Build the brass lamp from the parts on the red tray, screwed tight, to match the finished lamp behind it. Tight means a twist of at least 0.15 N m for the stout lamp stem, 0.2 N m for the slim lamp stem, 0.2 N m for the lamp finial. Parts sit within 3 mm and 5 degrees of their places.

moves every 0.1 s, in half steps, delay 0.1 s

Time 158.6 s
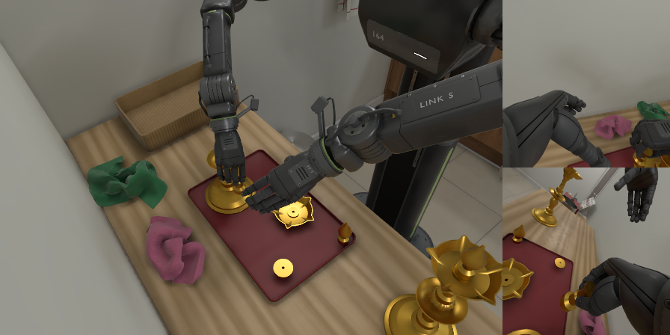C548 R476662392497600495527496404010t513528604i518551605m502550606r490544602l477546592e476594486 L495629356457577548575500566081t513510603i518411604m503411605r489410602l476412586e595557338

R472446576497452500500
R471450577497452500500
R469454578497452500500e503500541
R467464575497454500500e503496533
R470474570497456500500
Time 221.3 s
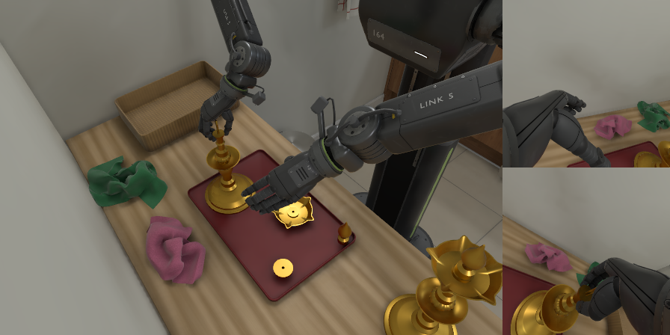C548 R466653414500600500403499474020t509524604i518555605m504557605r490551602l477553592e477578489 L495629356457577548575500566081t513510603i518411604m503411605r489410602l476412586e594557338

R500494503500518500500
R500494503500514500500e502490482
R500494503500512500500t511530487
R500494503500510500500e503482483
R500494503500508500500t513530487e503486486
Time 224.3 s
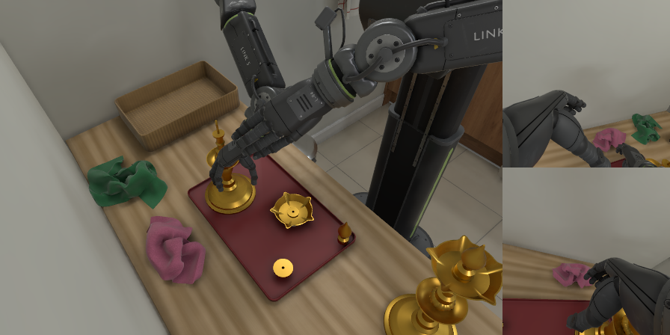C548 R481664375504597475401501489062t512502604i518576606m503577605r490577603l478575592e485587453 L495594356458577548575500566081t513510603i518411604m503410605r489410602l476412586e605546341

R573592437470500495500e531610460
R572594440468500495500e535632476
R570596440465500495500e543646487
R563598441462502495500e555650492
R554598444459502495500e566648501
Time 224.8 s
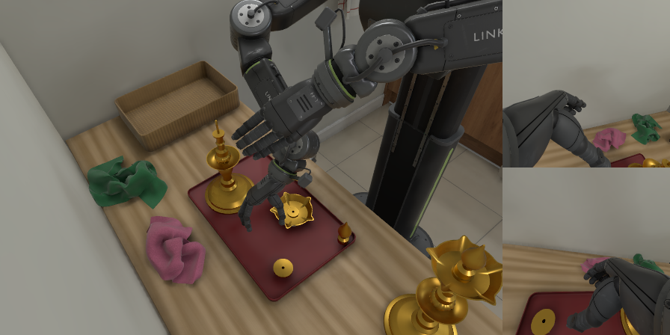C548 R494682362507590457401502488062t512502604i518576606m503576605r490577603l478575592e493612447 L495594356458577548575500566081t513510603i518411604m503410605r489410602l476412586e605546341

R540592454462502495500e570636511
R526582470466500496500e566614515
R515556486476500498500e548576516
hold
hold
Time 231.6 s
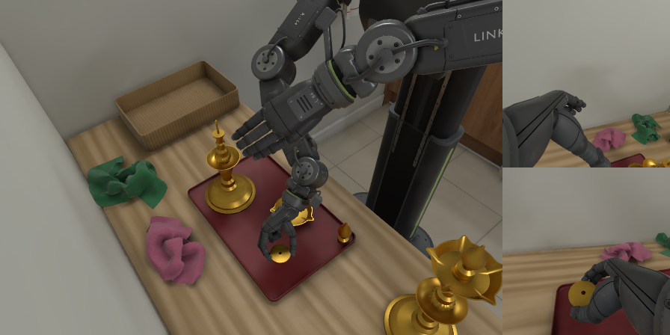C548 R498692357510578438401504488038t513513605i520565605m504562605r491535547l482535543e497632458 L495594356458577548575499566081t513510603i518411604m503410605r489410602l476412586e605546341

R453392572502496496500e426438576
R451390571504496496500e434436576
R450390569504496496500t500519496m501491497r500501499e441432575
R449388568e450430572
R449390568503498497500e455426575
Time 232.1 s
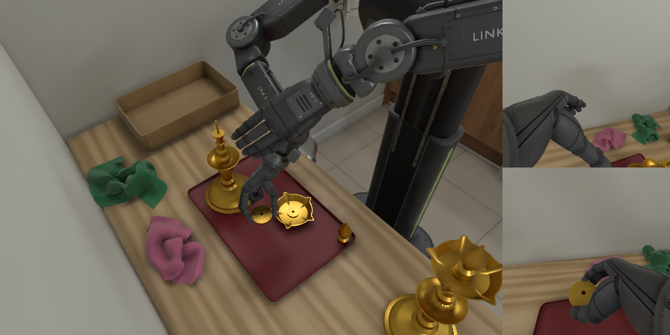C548 R487667372514579440401507486038t512513604i520565605m505563605r491536547l482535543e483618473 L495594356458577548575499566081t513510603i518411604m503410605r489410602l476412586e605546341

R448390571504498496500
R450392575
R451394579504498496500
R451400585e486436590
R452408595503498494500e494438599
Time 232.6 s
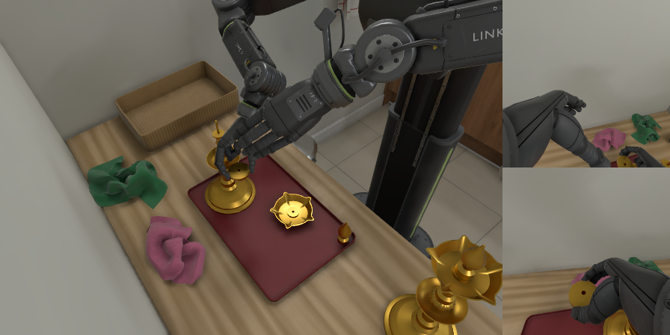C548 R477648386516580442401509486038t512513604i520565605m505563605r491536547l482535543e477604491 L495594356458577548575499566081t513510603i518411604m503410605r489410602l476412586e605546341

R455420603t503518496e504444606
R459436611504500496500e512452609
R463454612
R473478600504500496500
R481498579
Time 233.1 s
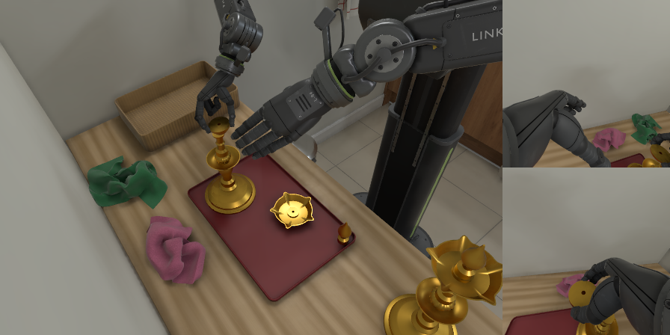C548 R468634407518580443402512486038t513513604i520565605m505563605r491536547l482535543e480595513 L495594356458577548575499566081t513510603i518411604m503410605r489410602l476412586e605547341

R490506551
hold
hold
hold
hold
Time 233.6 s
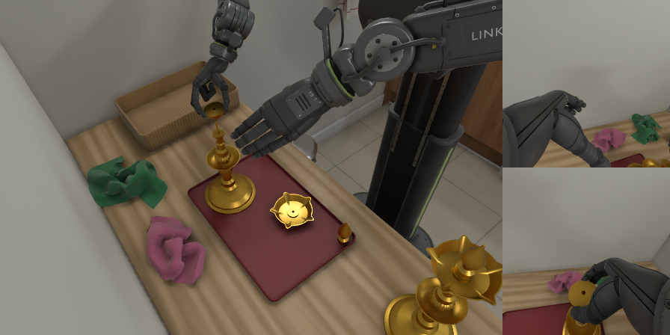C548 R466635415519581444402514486038t513513604i520565605m505563605r491536547l482535543e482595519 L495594356458577548575499566081t513510603i518411604m503410605r489410602l476412586e605547341

hold
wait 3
R504498499
hold
hold
hold
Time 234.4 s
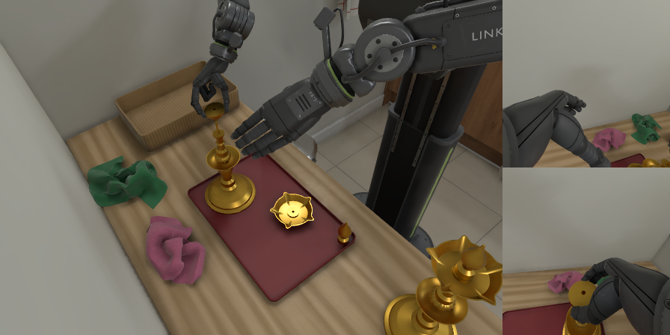C548 R466635415519581444402514486038t513513604i520565605m505563605r491536547l482535543e482595519 L495594356458577548575499566081t513510603i518411604m503410605r489410602l476412586e605547341

hold
R503502500493500510500
R501506499487500518500
R503510500487500518500
R504512502
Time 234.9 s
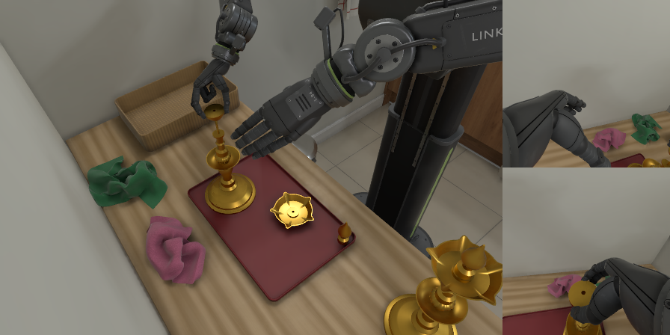C548 R466636415514579440401506485038t513513604i520565605m505563605r491536547l482535543e483597521 L495594356458577548575499566081t513510603i518411604m503410605r489410602l476412586e605547341

R504514502
R503514500
R503512500
R503510500
hold
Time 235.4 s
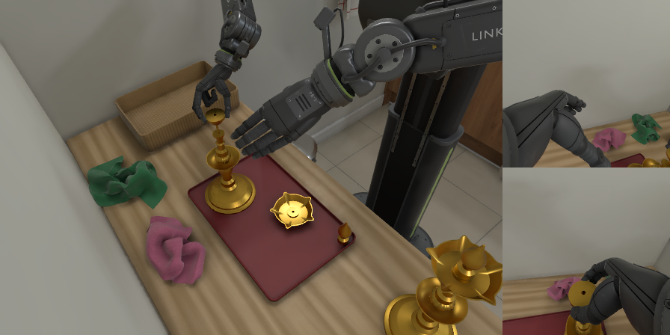C548 R466639415512578439401504485038t513513604i520565605m505563605r491536547l482535543e483598521 L495594356458577548575499566081t513510603i518411604m503410605r489410602l476412586e605547341

hold
hold
hold
R501510501
R501522501
R501530501
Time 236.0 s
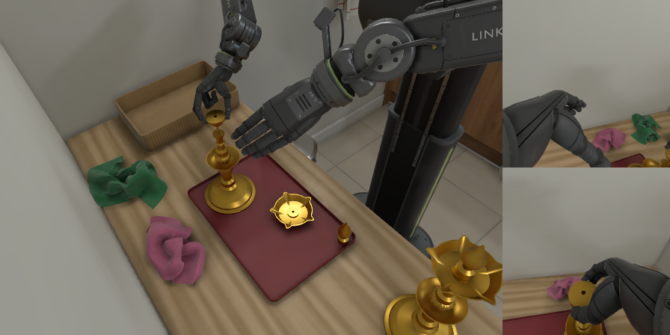C548 R466641415512578439401504485038t513513604i520565605m505563605r491536547l482535543e483599521 L495594356458577548575500566081t513510603i518411604m503410605r489410602l476412586e605547341

R501532501
R503532500
R503528500
R504518502e499502496
hold
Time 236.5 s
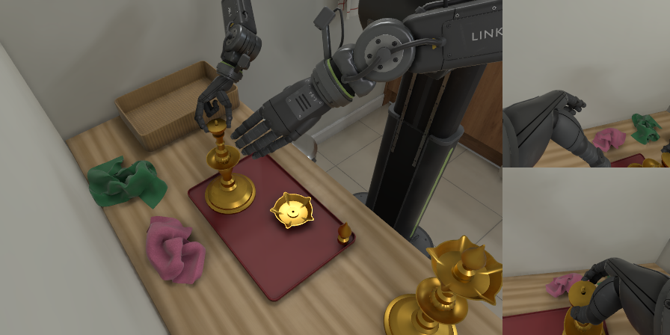C548 R465648415512578439401504485038t513513604i520565605m505563605r491536547l482535543e483602520 L495594356458577548575499566081t513510603i518411604m503410605r489410602l476412586e605547341

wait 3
R503500500t501509499i499495499m500495499
Rt500501500i500499500m500499500
R503498500t500499500i500501500m500501500
Rt500499500i500502500m500502500
Rt500498500i500502500m500502500
Rt500498500i500503500m500503500
Rt500493500i500508500m500509500r500499503l500500502
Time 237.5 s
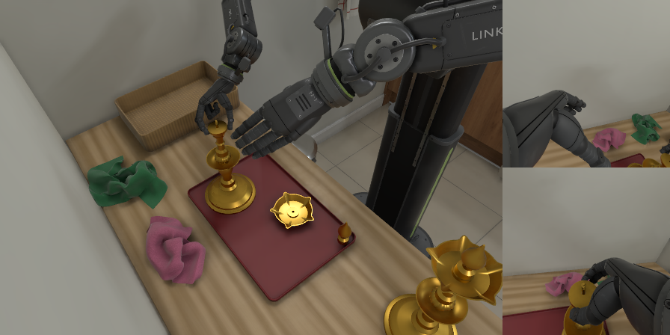C548 R466648415512578439401504485045t513510604i520569606m505566605r491536547l482535543e483602520 L495594356458577548575500566081t513510603i518411604m503410605r489410602l476412586e605546341

Rt500490500i500510500m500512500l500499503
Rt500492500i500507500r500499506l501498503
Rt500496500r500500504l500499504
Rr500500502
Rr500500502l500500503
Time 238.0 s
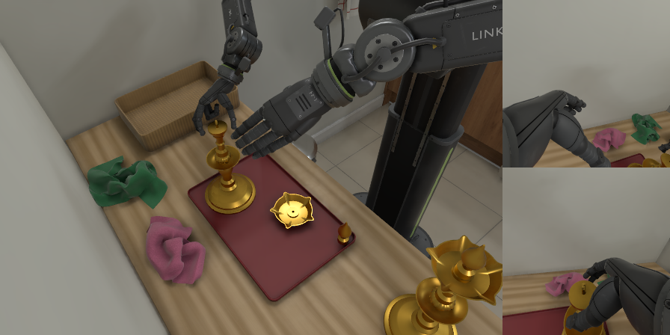C548 R466648415512578439401504485064t513501604i520577606m505577605r492535553l482533548e483601520 L495594356458577548575500566081t513510603i518411604m503410605r489410602l476412586e605546341

hold
R501498501r500500502
R501488501
R501470501
R500452508497500500500r500499501
R497444523
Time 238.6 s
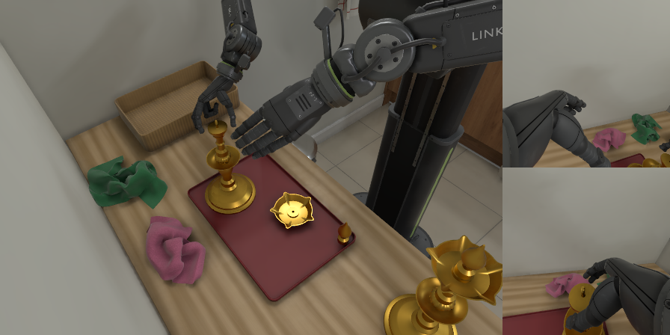C548 R465645415512578439401504485064t513501604i520577606m505577605r492534555l482533550e483600521 L495594356458577548575499566081t513510603i518411604m503410605r489410602l476412586e605546341

R486456546496500501500
R472482573494500503500
R458506592494502503500
R450522599496502504500
R449530595498504504500
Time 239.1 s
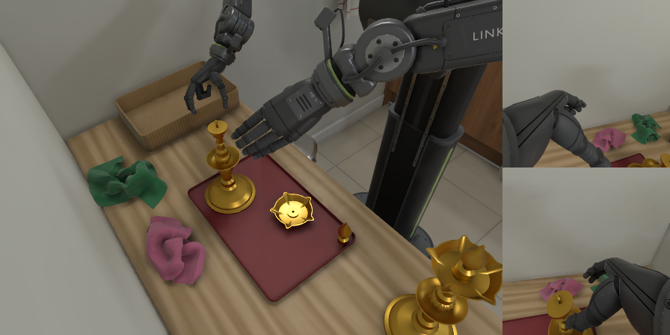C548 R458642431510576436401502486064t513501604i520577606m505577605r492534556l482533550e491596534 L495594357458577548575500566081t513510603i518411604m503410605r489410602l476412586e605546341

R455536581500504506500
R469532557501504504500
R484520532
hold
hold
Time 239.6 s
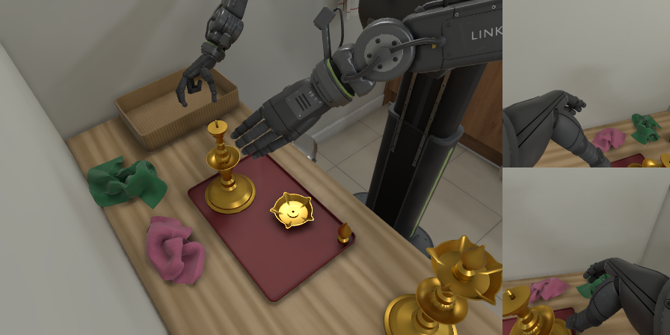C548 R452647440508576436401500488064t513501604i520577606m505577605r492534556l482533550e496595541 L495594357458577548575499566081t513510603i518411604m503410605r489410602l476412586e605546341

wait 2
L504498499
L510498493504496502500
R503498500 L522496482511490503500
L536492469522482506500e540500495
L552488453535474508500e560502493
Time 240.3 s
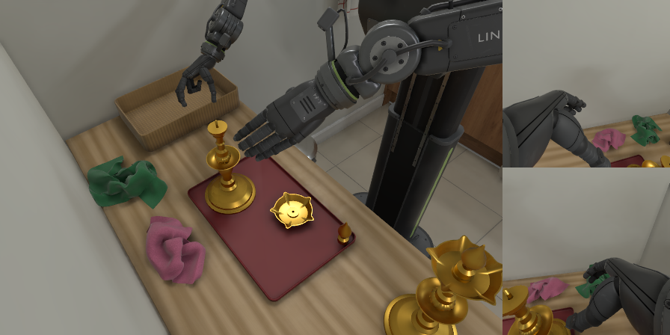C548 R452647440508576436401500488064t513501604i520577606m505577605r492534556l482533550e496595541 L497593354454573550572497570081t513510603i518411604m503410605r489410602l476412586e608547341

L568486444549466511500e578508492
L583486436563458517500e598518490
L594486431576452522500e612532491
L605486428587450528500e625548492
L610488430594450530500e632568497
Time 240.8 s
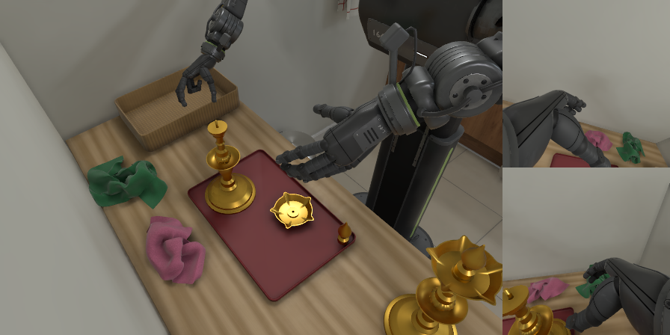C548 R452647440508576436401500488064t513501604i520577606m505577605r492534556l482533550e496595541 L515589339427534559549465580081t513510603i518411604m503410605r489410602l476412586e630551339

L606490438591454532500
L598494449577464529500
L582496461555478523500
L564498472
L549500482508502506500
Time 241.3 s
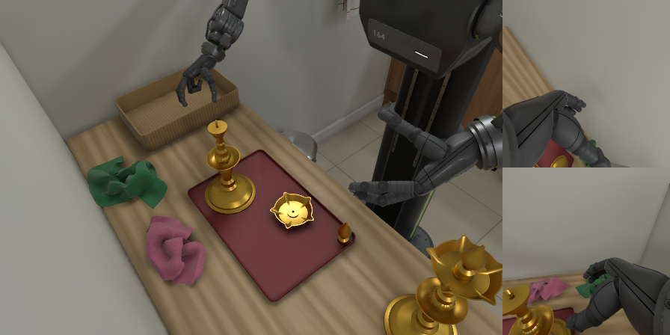C548 R452647440507577436401500488064t513501604i520577606m505577605r492534556l482533550e496595541 L532586329413496549541440569081t513510603i518411604m503410605r489410602l476412586e653571340

L531502492493512501500e524612494
L514506506484518498500e498616486
L494508520479524495500e471618478
L474512530476528495500e444598473
L452512542473530495500e423578468
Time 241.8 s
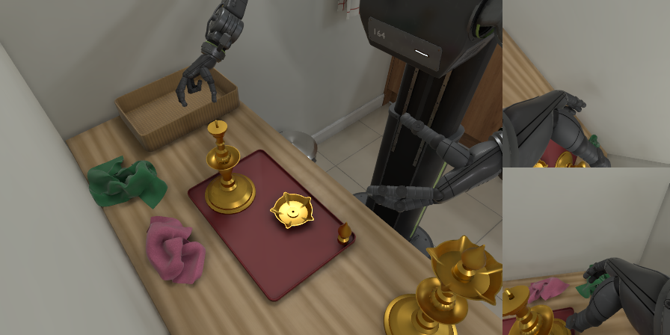C548 R452647440507577436401500488064t513501604i520577606m505577605r492534556l482533550e496595540 L534588330420502559549446568081t513510603i518411604m503410605r489410602l476412586e652594337

L432512550470530495500e410556466
L418512558468530495500e399534466
L409510564463528496500e395506467
L407510568461528496500e393488471
L410506568456526494500e397470476
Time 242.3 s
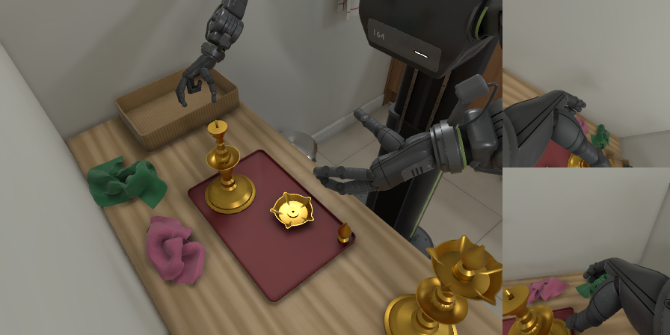C548 R452647440507577436401500488064t513501604i520577606m505577605r492534556l482533550e496595541 L517592342435521573562460567081t513510603i518411604m503410605r489410602l476412586e632600330

L417504567454524492500e400454482
L426502562449522490500e406442487
L438502553447520490500e418434492
Re496500496 L446500542448516491500e428428499
L457498533449512493500e440428504
